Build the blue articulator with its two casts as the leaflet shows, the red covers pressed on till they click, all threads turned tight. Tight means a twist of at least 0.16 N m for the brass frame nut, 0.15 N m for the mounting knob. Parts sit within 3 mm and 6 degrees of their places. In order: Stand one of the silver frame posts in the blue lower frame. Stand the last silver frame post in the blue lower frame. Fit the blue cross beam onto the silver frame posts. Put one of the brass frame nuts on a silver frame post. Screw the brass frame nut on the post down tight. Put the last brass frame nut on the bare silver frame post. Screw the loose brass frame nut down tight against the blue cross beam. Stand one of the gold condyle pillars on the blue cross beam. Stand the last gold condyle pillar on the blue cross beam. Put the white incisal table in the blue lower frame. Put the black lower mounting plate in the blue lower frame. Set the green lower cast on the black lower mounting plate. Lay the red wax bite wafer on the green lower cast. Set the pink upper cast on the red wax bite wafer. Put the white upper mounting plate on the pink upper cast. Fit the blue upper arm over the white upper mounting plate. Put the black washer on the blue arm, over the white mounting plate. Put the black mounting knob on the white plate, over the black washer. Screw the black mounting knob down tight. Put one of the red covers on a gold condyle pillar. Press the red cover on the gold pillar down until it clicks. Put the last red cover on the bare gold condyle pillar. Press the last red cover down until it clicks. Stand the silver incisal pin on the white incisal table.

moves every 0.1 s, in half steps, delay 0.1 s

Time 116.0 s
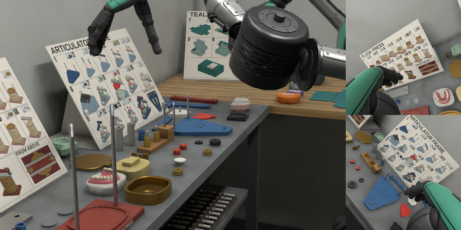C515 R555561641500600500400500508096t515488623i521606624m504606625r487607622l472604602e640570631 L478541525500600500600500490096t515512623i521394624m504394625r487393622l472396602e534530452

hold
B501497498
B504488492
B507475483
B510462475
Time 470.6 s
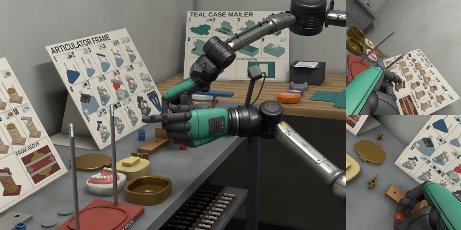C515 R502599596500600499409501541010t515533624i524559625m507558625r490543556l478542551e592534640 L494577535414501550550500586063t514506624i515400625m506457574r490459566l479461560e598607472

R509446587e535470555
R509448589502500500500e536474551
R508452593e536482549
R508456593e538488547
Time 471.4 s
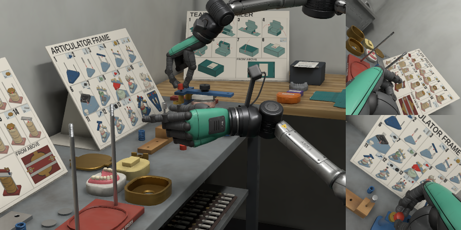C515 R505580633500600500409500541010t515533624i524559625m507558625r490543556l478542551e606528659 L494577535414501550550500586063t514506624i515400625m506457574r490459566l479461560e598607472

R503500532
R501500512
hold
hold
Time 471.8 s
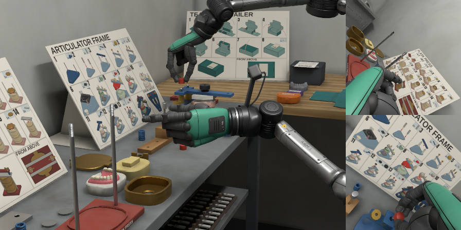C515 R506580639500600500409500541010t515533624i524559625m507558625r490543556l478542551e608528661 L494577535414501550550500586063t514506624i515400625m506457574r490459566l479461560e598606472

hold
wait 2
R500500500
R500504500500500502500
R498506500500500504500
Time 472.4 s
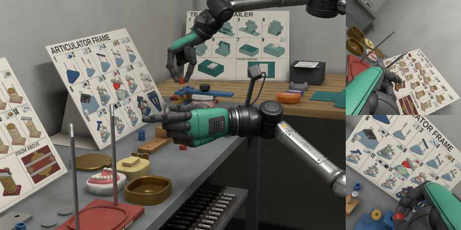C515 R505580639500600501409499541010t515533624i524559625m507558625r490543556l478542551e608528661 L494577535414501550550500586063t514506624i515400625m506457574r490459566l479461560e598606472

R498508502
R498508502500500502500
R500508500
R500508500
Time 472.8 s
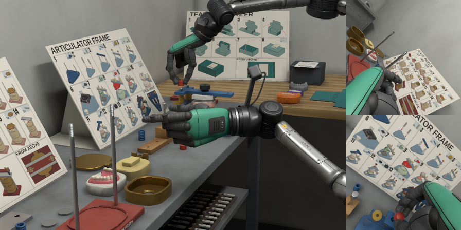C515 R505582639498600500409498541010t515533624i524559625m507558625r490543556l478542551e608529661 L494577535414501550550500586063t514506625i515400625m506457574r490459566l479461560e598607472

R500508500
R500508500
R502506500
R502506500
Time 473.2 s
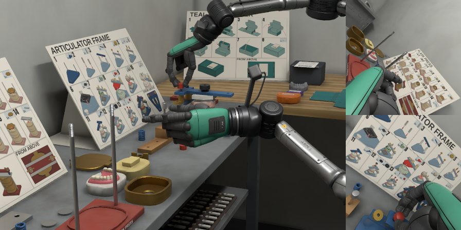C515 R505584639498600500409498541010t515533624i524559625m507558625r490543556l478542551e608530662 L494577535414501550550500586063t514506624i515400625m506457574r490459566l479461560e598606472

R500510500
R500510500
R500504500
hold
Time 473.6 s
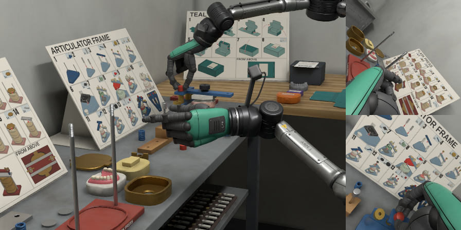C515 R505586639498600500409498541010t515533624i524558625m507558625r490543556l478542551e607530662 L494577535414501550550500586063t514506624i515400625m506457574r490459566l479461560e598606472

hold
Rt500506499i499496499m500497499
Rt499500500i500499500m500499500
Rt500499500i500501500m500501500
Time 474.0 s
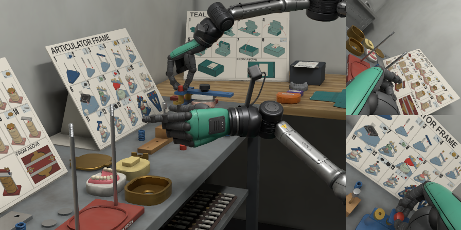C515 R505585639498600500409498541011t515532624i524558626m507558625r490543556l478542551e607530662 L494577535414501550550500586063t514506624i515400625m506457574r490459566l479461560e598606472

Rt500499500i500502500m500502500
Rt500499500i500503500m500503500
Rt500498500i500503500m500503500
R500498500
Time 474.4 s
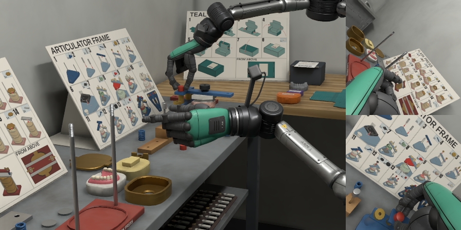C515 R505586639498600500409498541015t515531624i524561626m507561625r490543556l478542551e607530662 L494577535414501550550500586063t514506624i515400625m506457574r490459566l479461560e598607472

hold
Ri500503500m500503500r500498504l500499501
Ri500502500r500499503l501498505
Rr500498507l500499504
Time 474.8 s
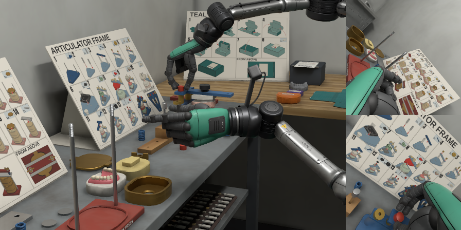C515 R505585639498600500409498541020t515529624i524564626m507564625r490542559l478540553e607530662 L494577535414501550550500586063t514506624i515400625m506457574r490459566l479461560e598607472

Rr500500504l500499503
R500498500r500500504l500500502
R500494500r500500502
R500488500r500500502l500500502
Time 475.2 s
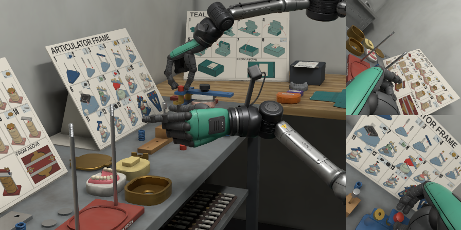C515 R505585639498600500409498541020t515529624i524564626m507565625r490541563l478540557e607530662 L494577535414501550550500586063t514506624i515400625m506457574r490459566l479461560e598607472

R500480500500500496500
R500482500r500500502l500500502
Rr500499501
Rr500499501l501500501
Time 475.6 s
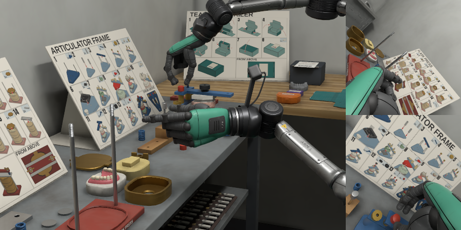C515 R505582639500600500409499541020t515529624i524564626m507565625r490541566l478540559e607529661 L494577535414501550550500586063t514506624i515400625m506457574r490459566l479461560e598606472

R502498500
Rl501499501
R500498498t500504500i500494500m500495500
R496500496
Ri500494499m500495500
